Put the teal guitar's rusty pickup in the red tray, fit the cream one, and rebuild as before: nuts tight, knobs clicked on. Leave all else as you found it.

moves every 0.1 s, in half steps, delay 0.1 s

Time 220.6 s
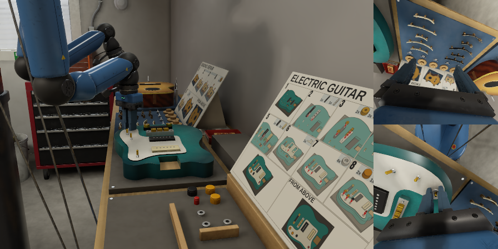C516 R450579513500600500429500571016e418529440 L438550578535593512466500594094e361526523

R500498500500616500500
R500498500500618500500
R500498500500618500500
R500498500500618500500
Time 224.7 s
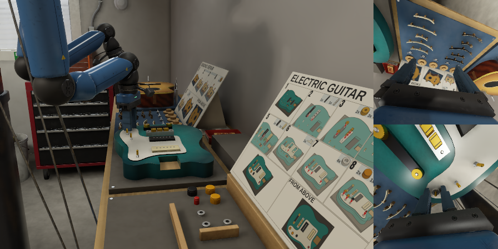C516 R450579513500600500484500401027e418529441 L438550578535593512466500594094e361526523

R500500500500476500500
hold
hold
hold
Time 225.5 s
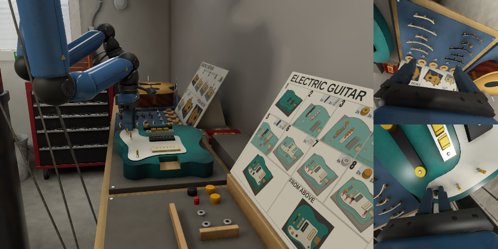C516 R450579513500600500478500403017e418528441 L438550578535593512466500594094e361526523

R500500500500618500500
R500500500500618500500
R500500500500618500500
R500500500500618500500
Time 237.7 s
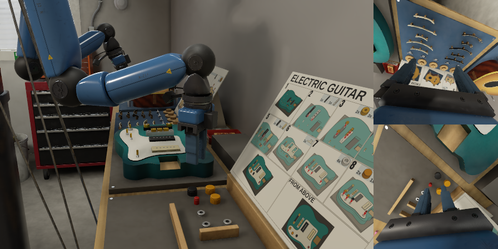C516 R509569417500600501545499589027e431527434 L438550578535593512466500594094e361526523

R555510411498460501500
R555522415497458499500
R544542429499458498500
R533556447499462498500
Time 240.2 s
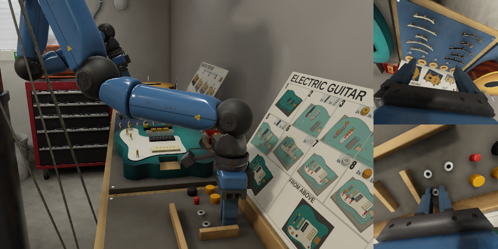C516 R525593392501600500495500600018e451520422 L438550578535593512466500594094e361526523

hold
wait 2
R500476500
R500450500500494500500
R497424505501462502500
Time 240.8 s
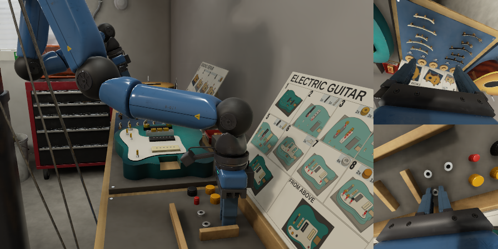C516 R525591392501600500495500600017e451520422 L438550578535593512466500594094e361526523

R491408511501430502500
R478414530500410500500
R465430549500402500500
R454454567501404502500
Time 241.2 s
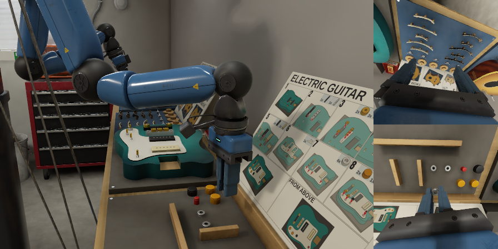C516 R522573396501600500452500588017e448522424 L438550578535593512466500594094e361526523

R446476580501410502500
R440492587500416500500
R440500587500418500500
R440502587501420502500
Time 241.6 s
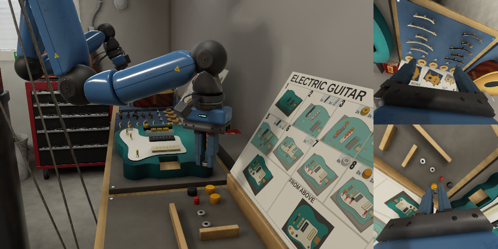C516 R511566412501600500407501537017e435526432 L438550578535593512466500594094e361526523

R440502587501422502500
R439500585501422502500
R439500585503422501500
R440502587503422501500
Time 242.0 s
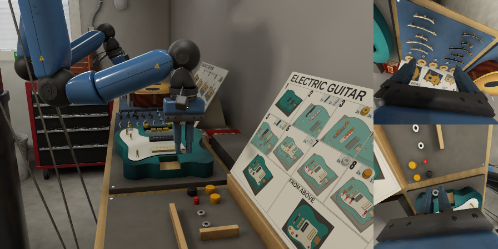C516 R498566431500600499403500478017e421528436 L438550578535593512466500594094e361526523

R440502587502422499500
R441500586502420499500
R441500586501420502500
R440502587501422502500
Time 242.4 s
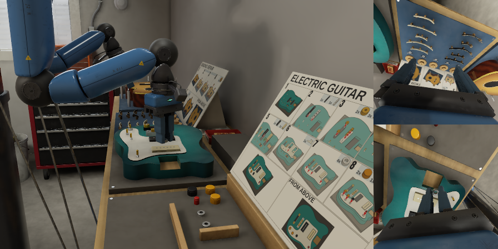C516 R485566450501600500432500426017e409528435 L438550578535593512466500594094e361526523

R440502587503422501500
R441500586503422501500
R441500586503422501500
R440502587503422501500
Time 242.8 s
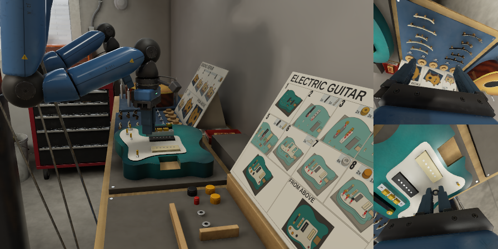C516 R472566469500600499486499401017e405528430 L438550578535593512466500594094e361526523

R440502587501422502500
R440500587501422502500
R443500583503426501500
R453500570503438501500
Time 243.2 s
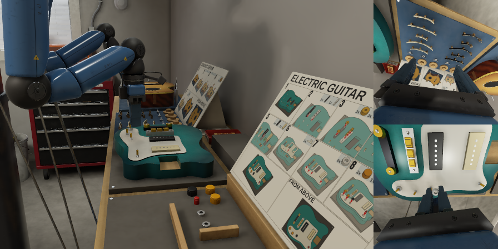C516 R458566487500600499544499410017e409528428 L438550578535593512466500594094e361526523

R466500551501454502500
R479500532501472502500
R489502518501486502500
R494500508502494499500
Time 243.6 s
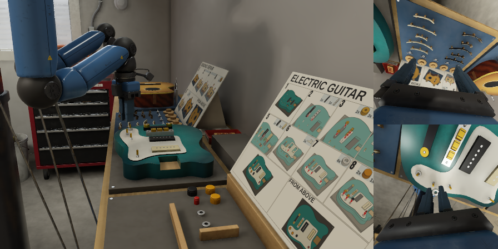C516 R451566499500600499573500432017e413528431 L438550578535593512466500594094e361526523

R499500503502498499500
R500500500
hold
hold
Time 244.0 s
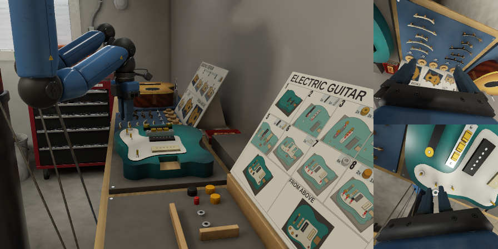C516 R450567500500600500575500434017e413528432 L438550578535593512466500594094e361526523

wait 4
R499524498
R499546498498498501500
R499540498
R500524500
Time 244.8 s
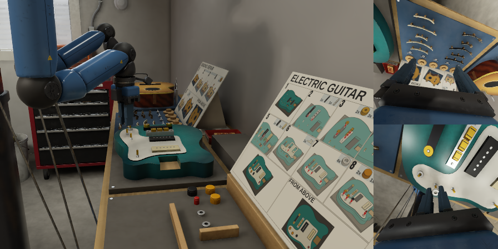C516 R450572500500600500575500434017e413528431 L438550578535593512466500594094e361526523

R500518500
R500516500
R500516500
R500516500502508499500
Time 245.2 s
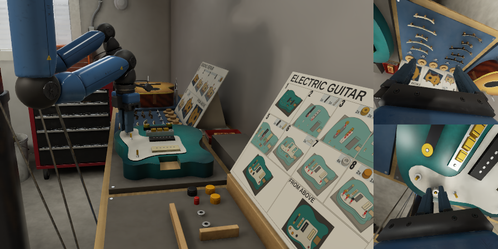C516 R450577500500600499575500434017e413528430 L438550578535593512466500594094e361526523

R500508500502550499500
R500502500500594500500
R500502500500614500500
R500502500500618500500
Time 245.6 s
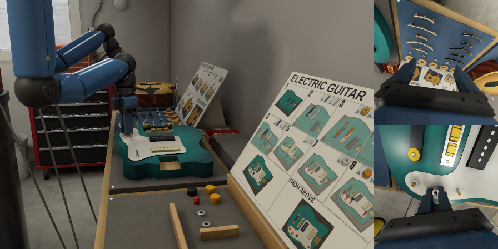C516 R450578500500600500546500411017e412528430 L438550578535593512466500594094e361525523

R500502500500618500500
R500502500500618500500
R500502500498618501500
R500502500500618500500
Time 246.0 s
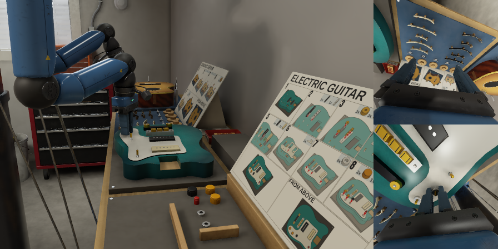C516 R450579500500600501460501408017e412528430 L438550578535593512466500594094e361526523

R500502500500618500500
R500502500500616500500
R500502500500618500500
R500502500501618502500
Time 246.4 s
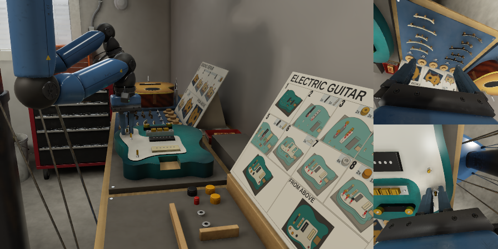C516 R450579500501600500403501474017e412528430 L438550578535593512466500594094e361526523

R500502500500618500500
R500502500500618500500
R500502500501618502500
R500502500501618502500
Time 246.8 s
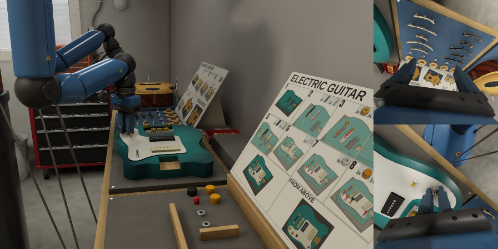C516 R450579500501600500420500559017e412528430 L438550578535593512466500594094e361526523

R500502500500618500500
R500502500500616500500
R500502500500616500500
R500502500500618500500
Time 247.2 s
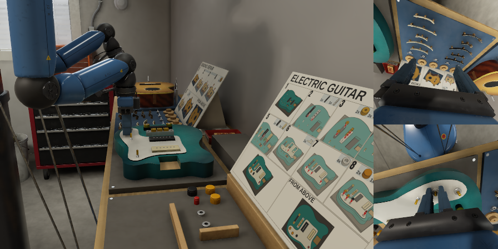C516 R450579500500600500496500600017e412528430 L438550578535593512466500594094e361526523

R500502500500618500500
R500502500500618500500
R500502500500618500500
R500502500500618500500
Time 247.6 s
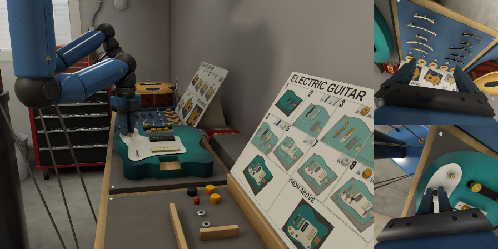C516 R450579500500600500575500566017e412528430 L438550578535593512466500594094e361526523

R500502500500618500500
R500502500500610500500
R500502500500568500500
R500502500500524500500
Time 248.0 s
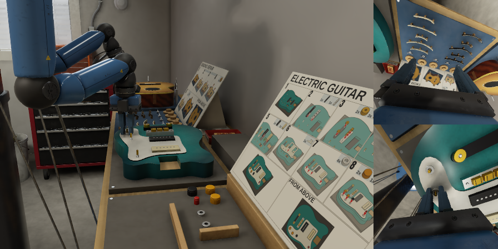C516 R450579500500600500599500484017e412528430 L438550578535593512466500594094e361526523

hold
hold
R500502500500500500510
hold
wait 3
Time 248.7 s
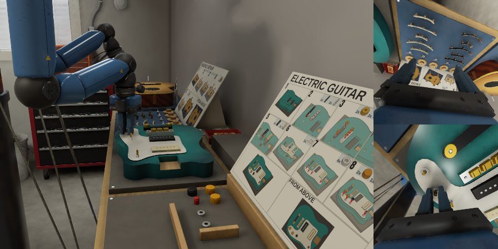C516 R450579500500600500596500473017e412528430 L438550578535593512466500594094e361526523

hold
hold
hold
R500498500500490500500
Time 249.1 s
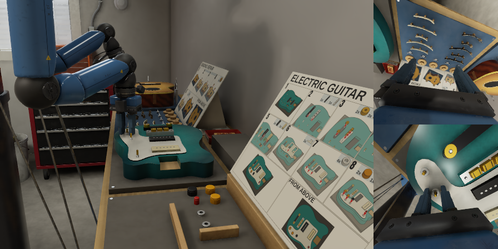C516 R450579500500600500596500474027e412528430 L438550578535593512466500594094e361526523

R500498500500450500500
R500498500500406500500
R500500500500386500500
R501500502500382500500
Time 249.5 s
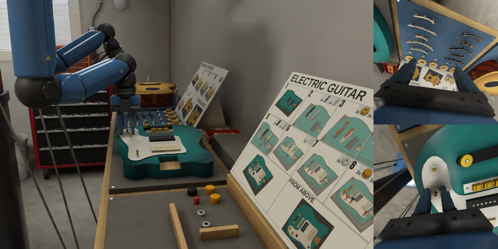C516 R450579500500600500598500522027e412528430 L438550578535593512466500594094e361526523

R500500500500382500500
R500500500500382500500
R500500500500384500500
R500498500500384500500
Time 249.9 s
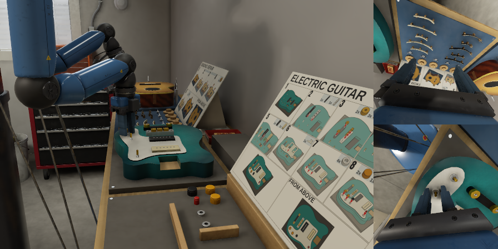C516 R450579500500600500544500590027e412528430 L438550578535593512466500594094e361526523

R500498500500382500500
R500500500500382500500
R500500500500382500500
R500500500500382500500
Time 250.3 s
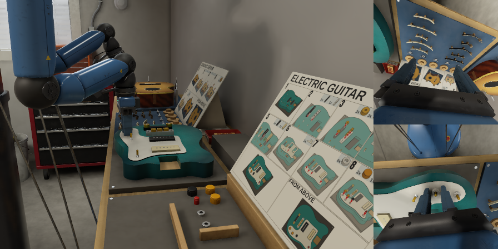C516 R450579500501600500457500590027e412528430 L438550578535593512466500594094e361526523

R500500500500382500500
R497500499498384501500
R497498499498384501500
R500498500500382500500
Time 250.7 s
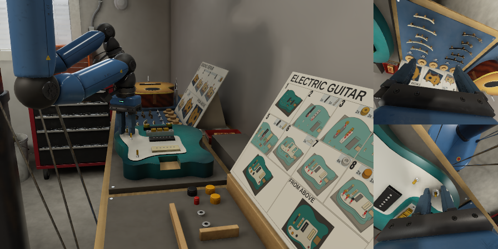C516 R450579500500600500403500523027e412528430 L438550578535593512466500594094e361526523

R501500502500382500500
R500500500500382500500
R500498500500382500500
R500500500500382500500
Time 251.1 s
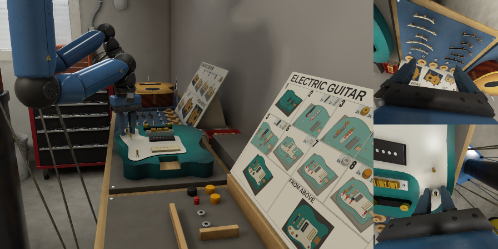C516 R450579500500600500422500438027e412528430 L438550578535593512466500594094e361526523

R500500500500384500500
R500500500500392500481
R500498500500432500500
R500498500500476500500
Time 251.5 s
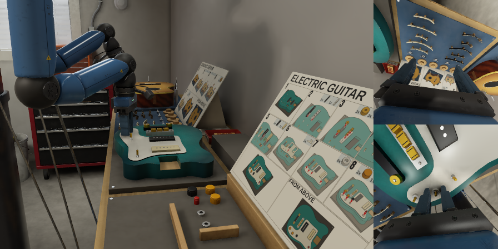C516 R450579500500600500492500400027e412528430 L438550578535593512466500594094e361526523

hold
R500500500
hold
R500500500500508500500
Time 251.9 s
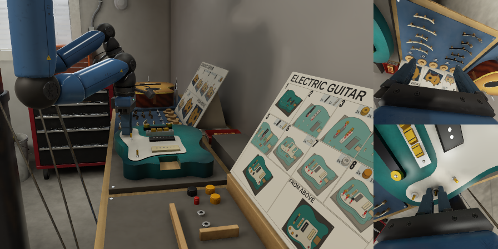C516 R450579500500600500497500400016e412528430 L438550578535593512466500594094e361526523

R500500500500550500500
R500500500500596500500
R500500500500614500500
R500500500500616500500
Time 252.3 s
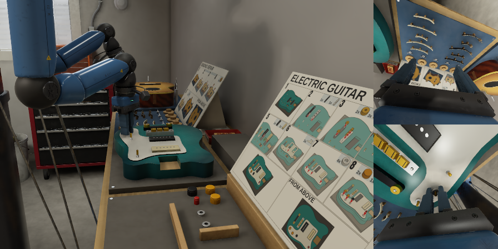C516 R450579500500600500450500413016e412528430 L438550578535593512466500594094e361526523

R500500500500618500500
R500500500500618500500
R500500500500618500500
R500500500500616500500
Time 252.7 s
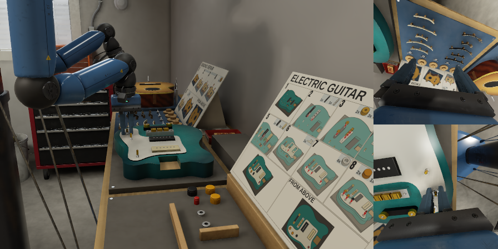C516 R450579500500600500401500485016e412528430 L438550578535593512466500594094e361526523

R500500500500616500500
R500500500500618500500
R500500500500618500500
R500500500500618500500
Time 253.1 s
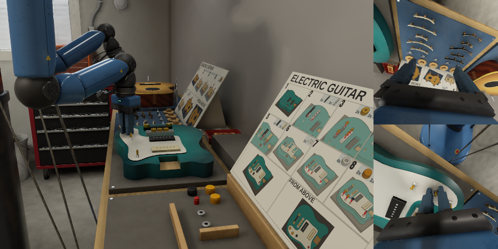C516 R450579500500600500426500568016e412528430 L438550578535593512466500594094e361526523

R500500500500618500500
R500500500500618500500
R500500500500618500500
R500500500500618500500
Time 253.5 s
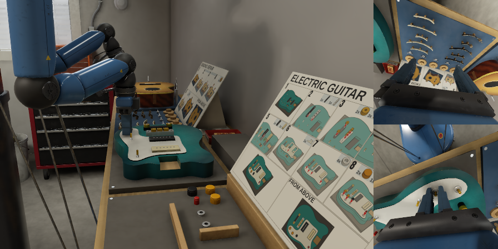C516 R450579500500600500507500600016e412528430 L438550578535593512466500594094e361526523

R500500500500618500500
R500500500500618500500
R500500500500618500500
R500500500500616500500
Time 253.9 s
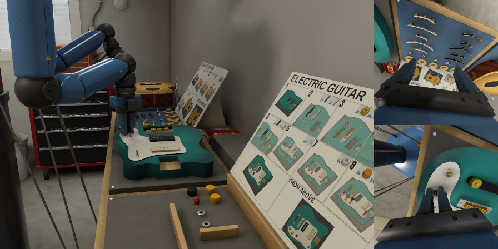C516 R450579500500600500583500556016e412528430 L438550578535593512466500594094e361526523

R500500500500616500500
R500500500500610500500
R500500500500568500500
R500500500500524500500
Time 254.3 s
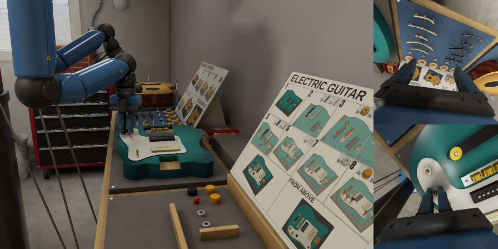C516 R450579500500600500598500478016e412528430 L438550578535593512466500594094e361526523

hold
hold
R500500500500500500511
hold
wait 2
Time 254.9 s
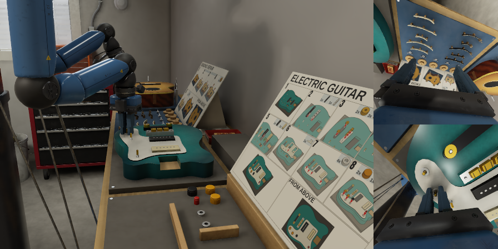C516 R450579500500600500596500474016e412528430 L438550578535593512466500594094e361526523

hold
hold
R500500500500492500500
R500500500500450500500
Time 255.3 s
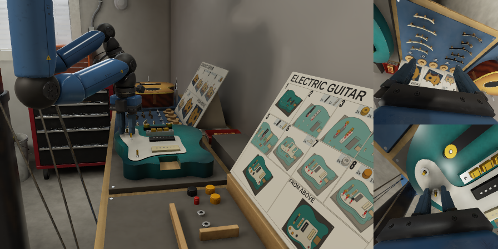C516 R450579500500600500596500474027e412528430 L438550578535593512466500594094e361526523

R500500500500406500500
R500500500500386500500
R500498500500382500500
R500498500500382500500
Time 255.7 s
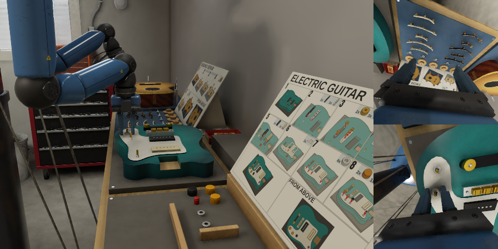C516 R450579500500600500595500532027e412528430 L438550578535593512466500594094e361526523

R500500500500382500500
R500500500500382500500
R500500500500382500500
R500500500500384500500
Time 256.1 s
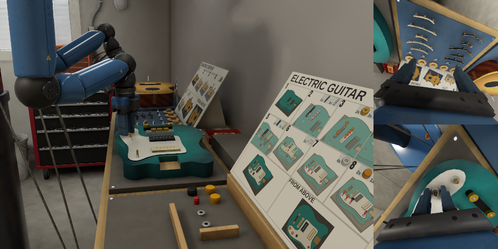C516 R450579500500600500533500594027e412528430 L438550578535593512466500594094e361526523

R500500500500384500500
R500498500500382500500
R500498500500382500500
R499500498498382501500
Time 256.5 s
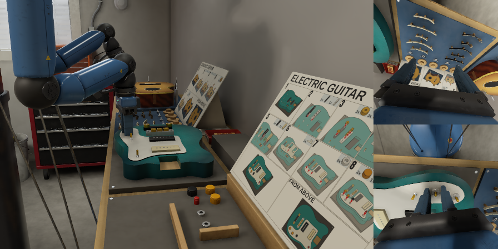C516 R450579500501600500447500585027e412528430 L438550578535593512466500594094e361526523

R499500498498384501500
R498500501500384500500
R501500502500382500500
R500500500500382500500
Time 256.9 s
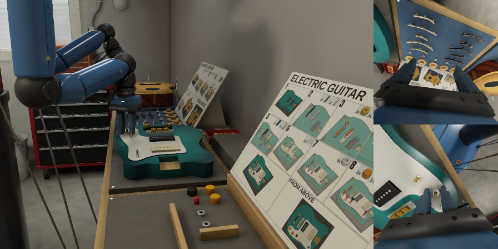C516 R450579500500600500401500512027e412528430 L438550578535593512466500594094e361526523

R500498500500382500500
R500498500500382500500
R500500500500382500500
R500500500500384500500
